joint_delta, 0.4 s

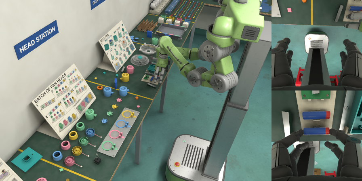R joints -2 -26 69 44 147 105 -121, 452 -186 38, 0 0 -100, 0 -100 0, 61, tips 18 -39 147, 18 38 147, -18 29 146, -18 -29 146. L joints -32 -33 86 58 121 146 -117, 389 5 210, 0 0 -100, 0 -100 0, 126, tips 18 74 147, 18 -74 147, -18 -74 147, -18 74 147. Torso joints 789. Base. Camera 72 1331 1197, 27 -72 -64, -93 -37 3

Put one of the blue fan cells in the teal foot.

R548547542464462576414486t500504500i500494500m500502500r500496501 L501503499497500500500500 B500500500
